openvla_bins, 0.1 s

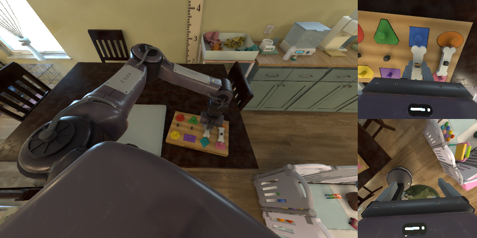R 549 207 304, 0 57 82, 82 47 -33, 110. L 164 56 686, 1 57 82, 97 20 -15, 23. Base. Head 35 55. Camera 670, 0 -57 -82

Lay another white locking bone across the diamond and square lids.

128 128 128 128 128 128 255 128 129 129 128 128 128 43 128 128 128 128 128
